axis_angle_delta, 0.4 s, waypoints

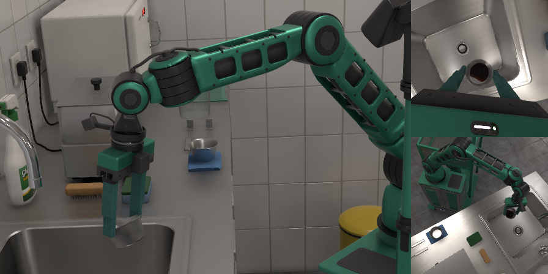R 525 617 85, 12 10 -99, 30 -95 -6, 80. Camera -515 1330 711, 69 -64 -34, -69 -72 -5

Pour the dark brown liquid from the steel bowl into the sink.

position: 0.8 0.4 -0.8; rotation: -0.10 0.92 -0.38 18.3; gripper: 7.0
